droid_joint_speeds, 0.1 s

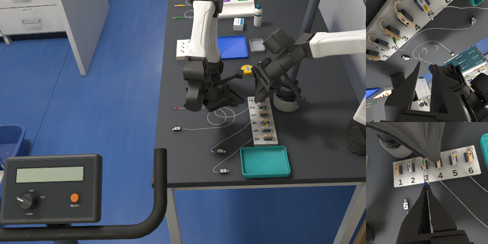R joints 26 1 126 68 50 71, 175 -89 99, -46 49 -74, 76 64 -5, 4. L joints 87 -6 120 31 109 -23, 150 -33 112, 35 -53 -77, 88 -10 47, 25. Camera 1022 443 1034, -50 -49 -72, -63 77 -8

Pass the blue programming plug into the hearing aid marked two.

[0.00, 0.00, 0.00, -0.01, -0.06, 0.03, 1.00, 0.01, -0.01, 0.04, -0.15, 0.10, -0.12, 0.67]
